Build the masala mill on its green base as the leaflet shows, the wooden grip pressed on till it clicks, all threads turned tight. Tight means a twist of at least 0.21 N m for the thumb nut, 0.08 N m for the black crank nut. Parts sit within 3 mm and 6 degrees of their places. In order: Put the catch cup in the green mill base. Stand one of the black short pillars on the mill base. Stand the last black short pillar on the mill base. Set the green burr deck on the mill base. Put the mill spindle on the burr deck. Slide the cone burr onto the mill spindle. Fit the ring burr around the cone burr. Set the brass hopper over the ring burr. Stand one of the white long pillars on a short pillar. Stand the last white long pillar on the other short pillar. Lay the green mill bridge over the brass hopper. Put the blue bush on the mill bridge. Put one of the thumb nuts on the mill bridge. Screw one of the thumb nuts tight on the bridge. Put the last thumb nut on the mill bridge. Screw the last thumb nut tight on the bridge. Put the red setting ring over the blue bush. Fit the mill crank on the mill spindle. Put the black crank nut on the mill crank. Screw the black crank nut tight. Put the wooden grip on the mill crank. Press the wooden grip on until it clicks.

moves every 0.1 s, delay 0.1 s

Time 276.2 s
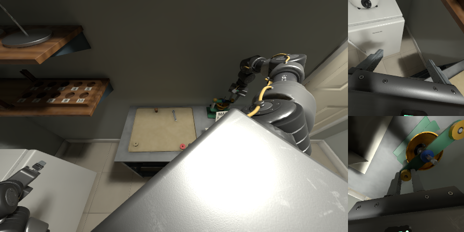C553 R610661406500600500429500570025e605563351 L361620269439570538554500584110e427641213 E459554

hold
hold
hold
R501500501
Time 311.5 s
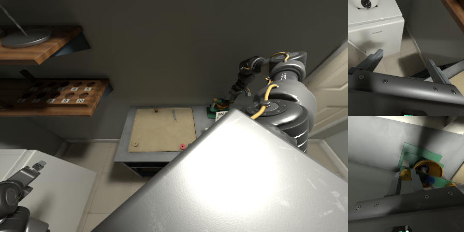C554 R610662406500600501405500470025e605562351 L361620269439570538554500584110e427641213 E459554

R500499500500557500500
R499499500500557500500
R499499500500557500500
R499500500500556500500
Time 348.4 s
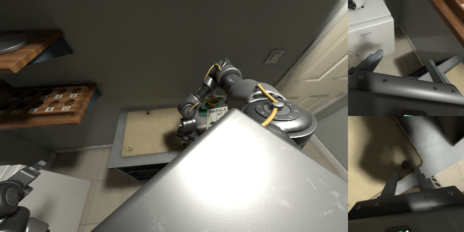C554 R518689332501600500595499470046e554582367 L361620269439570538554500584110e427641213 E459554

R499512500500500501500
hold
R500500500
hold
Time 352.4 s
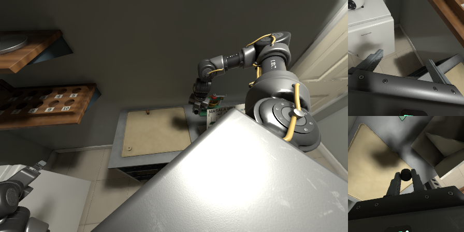C554 R540649375500600500589500454027e591550362 L361620269439570538554500584110e427641213 E459554

R535497549501506500500
R537497547501506500500
R538497546501506499500
R541496544500507499500
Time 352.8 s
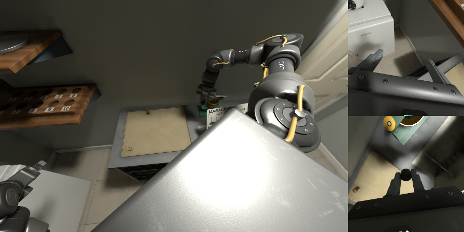C554 R553648391500600500585500448027e596550359 L360620269439569538554500584110e427641213 E459554

R542496542500507499500
R542496537501506500500e499497500
R538497532501505500500
R529497524501504500500
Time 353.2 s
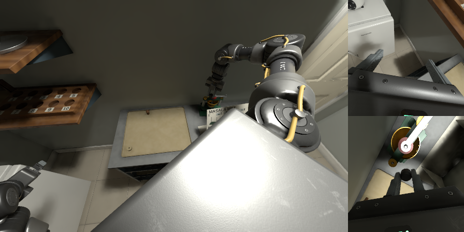C554 R569647406499600500581500441027e596550359 L360620269439569538554500584110e427641212 E459554

R519498516
R509499508
hold
hold
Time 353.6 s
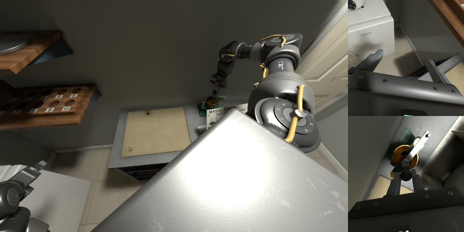C554 R574646411499600500580501439027e595550359 L361620269439570538554500584110e427641212 E459554

hold
hold
R502500502
R504501505
R506504506500500499500
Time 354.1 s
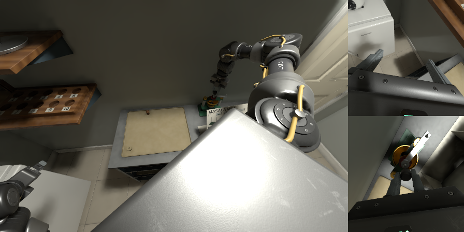C554 R575646411500600500580501439027e594551360 L360620269439570538554500584110e427641212 E459554

R505507506
R503508504
R501507502
R500507500
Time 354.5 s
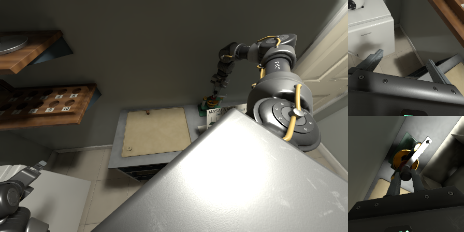C554 R577649413500600500580500439027e592552361 L361620269439570538554500584110e427641212 E459554

R500507500
R500507500
R500506500500504500500
R499504500500522500500
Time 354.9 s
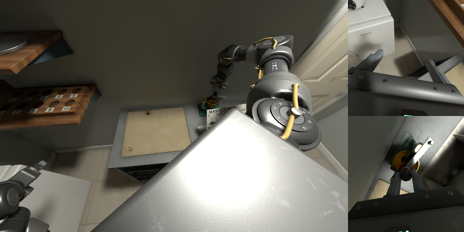C554 R577652414500600500579500439027e592553361 L361620269439570538554500584110e427641212 E459554

R500503499500542500500
R500504499500555500500
R501504500500558501500
R501504500499558501500
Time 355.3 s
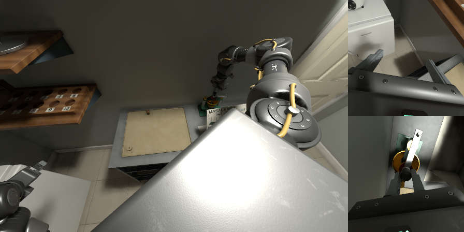C553 R577652414501600501535501406027e592555361 L361620269439569538554500584110e427641213 E459554

R500505500499558500500e498504501
R500505500499559500500e498503501 Le499502502
R500505500500559500500e500503500
R501505500500559501500
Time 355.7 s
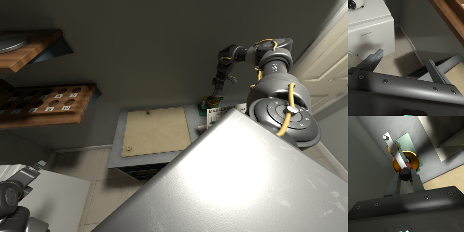C553 R577651414501600500458501409027e592555362 L361620269439570538554500584110e427640213 E459554

R501505500500558501500
R501505500499559501500
R500505500499558500500
R500505500499558500500
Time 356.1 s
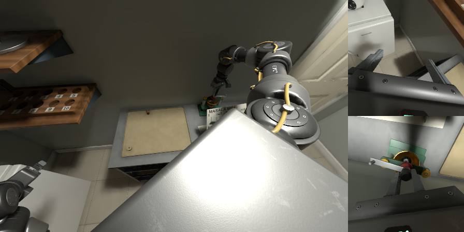C553 R577652414500600500406500467027e592557361 L361620269439569538554500584110e427641213 E459554

R500505500500558500500
R500505500500558501500
R500505500500555501500e501502500
R500505500500537501500
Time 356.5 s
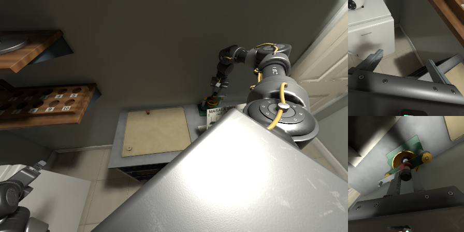C553 R577652414500600500410500543027e593559361 L361620269439569538554500584110e427641213 E459554

hold
hold
hold
R500502500
R500499500499500500510
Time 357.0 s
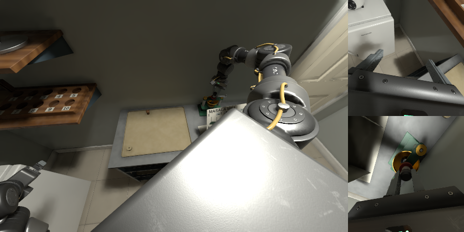C553 R577652414500600500421500562027e593558361 L361620269439569538554500584110e427641213 E459554

R500498500499500500508
hold
hold
R500499499501497500500
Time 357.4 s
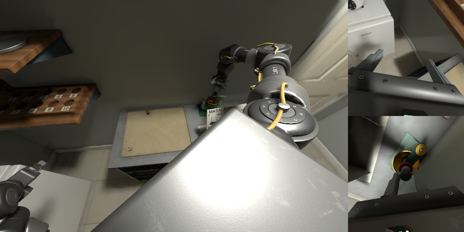C554 R576651413500600499421500562035e593558360 L361620269439570538554500584110e427641212 E459554

R500500500501477500500
R500500500500456500500
R500500500499443500500
R500500500500439500500
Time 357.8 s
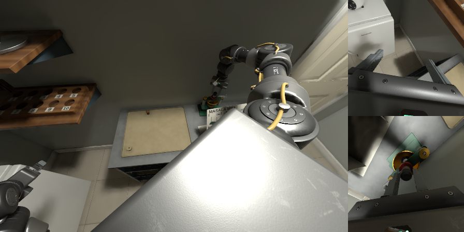C554 R576651413500600500404500528035e593557360 L360620269439569538554500584110e427641213 E459554

R500500499500439500500
R500499499500439500500
R500499500500439500500e498494502
R500500500500439500500
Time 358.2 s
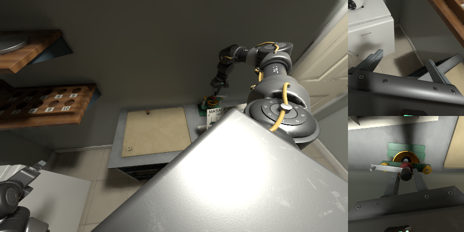C554 R577651413500600500415500447035e593556361 L361620269439570538554500584110e427641213 E459554

R499500500500439500500
R500500500500440500500
R500500500500440500500
R501500500500439500500
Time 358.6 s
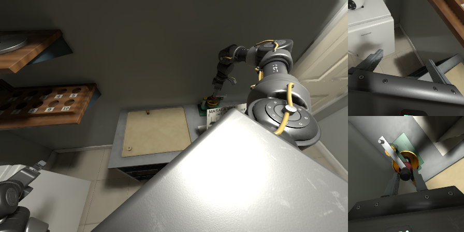C554 R577651413500600500482500402035e592555361 L361620269439570538554500584110e427641213 E459554

R500500500500439500500e498494501
R500500500500440500500
R499500500500439500500
R499500500500443500500
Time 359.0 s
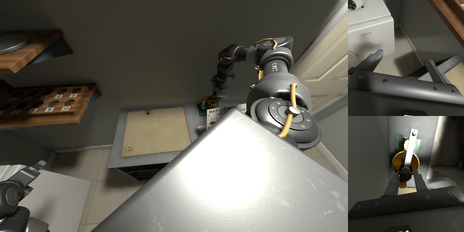C554 R577651413500600500560500420035e592553361 L361620269439570538554500584110e427641213 E459554

R500499500500462500500
R500499500501483500500
hold
R500500499500500500480
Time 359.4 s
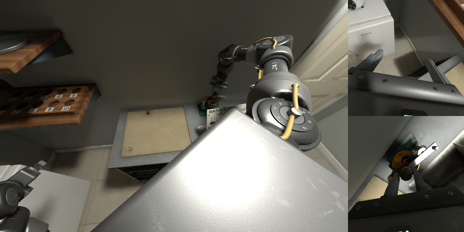C554 R577651413500600500589500454035e592553361 L361620269439570538554500584110e427641213 E459554

hold
hold
hold
hold
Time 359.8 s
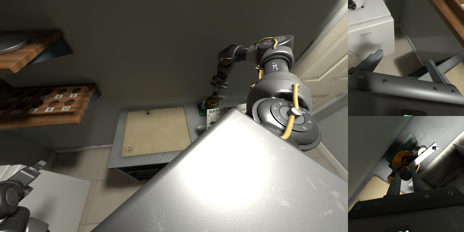C554 R577651413500600500589500454027e592553361 L361620269439570538554500584110e427641213 E459554

R500502500
R500503500500504500500
R500504500500521500500
R500504500500541500500
R500504500500553500500e500503500
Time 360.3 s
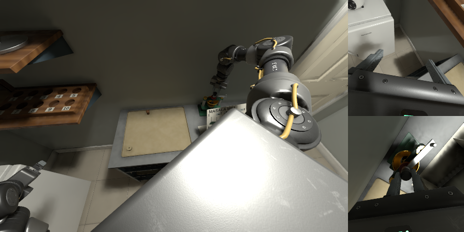C553 R577651414501600501574500432027e592553362 L361620269439569538554500584110e427641213 E459554

R501505500500556500500e499501500
R501505500500556500500e499503501
R501505500500557500500
R500506500500557500500
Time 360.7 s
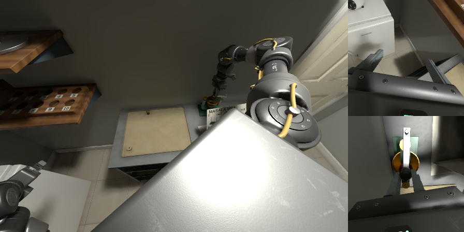C553 R577651414501600500507500400027e592554362 L361620270439569538554500584110e427641213 E459554

R501506500500557500500
R501506500499557500500
R501506500499556501500
R500506500500556500500
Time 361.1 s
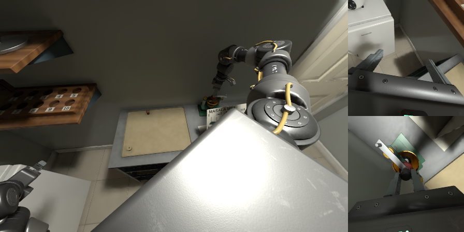C553 R577651414500600500436500423027e592556361 L361620270439570538554500584110e427641213 E459554

R500506500500556500500
R501506500500556500500
R501506500499557501500e499503501
R501506500499557501500
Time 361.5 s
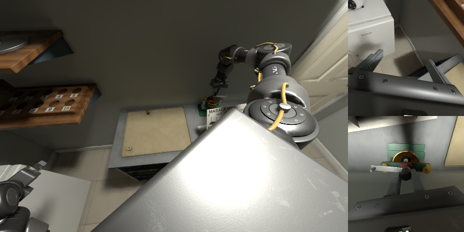C553 R577651414500600500401500489027e593558361 L361620270439569538554500584110e427641213 E459554

R500506500499556500500
R500506500499556500500
R501506500500553500500
R501506500500536500500
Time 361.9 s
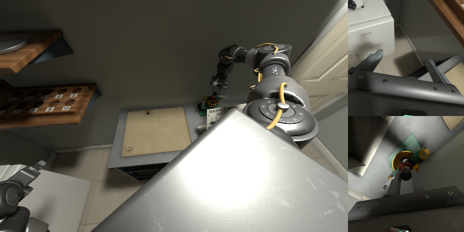C553 R577651414500600500420500560027e593559361 L361620269439570538554500584110e427641213 E459554

hold
hold
hold
R501503500
R501501500499500500510
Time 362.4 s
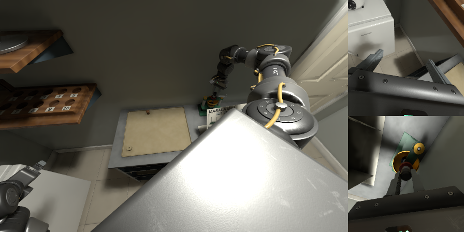C553 R577651414500600500428500570027e594559360 L361620270439570538554500584110e427641213 E459554

R501501500499501500508
hold
R500500499500500500500
R499499499500496500500
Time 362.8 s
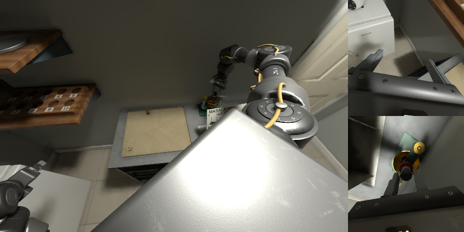C554 R577651413500600500428500570035e593559360 L361620269439570538554500584110e427641213 E459554

R499499500500479500500
R500500500500459500500
R500500500500447500500e499494501
R500500499500445500500
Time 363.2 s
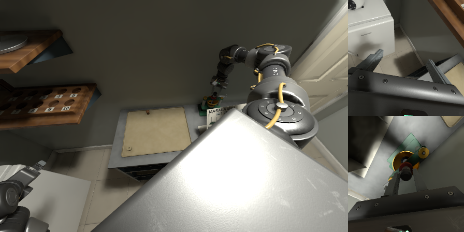C554 R577651413500600499405500532035e593558360 L361620269439570538554500584110e427641213 E459554

R500499500500444500500
R500500499500443500500
R500500500500444500500
R500500500500444500500
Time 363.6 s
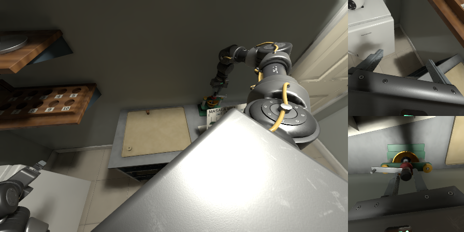C554 R577651413500600500410500457035e593557361 L361620269439570538554500584110e427641213 E459554

R500500500500444500500
R500500500500444500500e499494500
R500500500500444500500
R499499500500444500500
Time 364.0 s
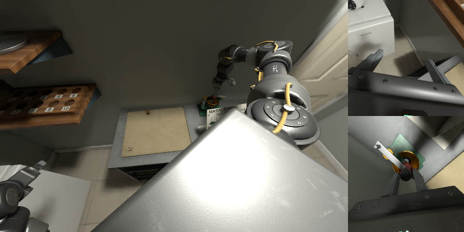C554 R576651413500600500473500404035e592555361 L360620269439570538554500584110e427641213 E459554

R500500500500444500500
R500500500500444500500
R500500499500444500500
R499500500500444500500
